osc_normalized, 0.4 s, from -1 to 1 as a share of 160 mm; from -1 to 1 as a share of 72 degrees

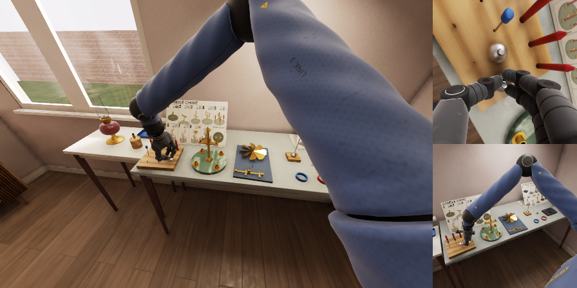R 804 177 863, 36 -2 -93, 72 -63 29, 0, tips 0 -15 176, 15 4 176, -15 11 179. Base. Head -7 34. Camera 144 -12 1375, 82 -10 -57, -12 -99 0

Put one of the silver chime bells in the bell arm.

[0.000, -0.003, 0.035, 0.000, 0.000, 0.000, 1.00, 0.000, 0.011, -0.001, 0.000, 0.000, 0.000, 0.000, -0.013, -0.003, 0.000, 0.000, 0.000, 0.000, 0.000]
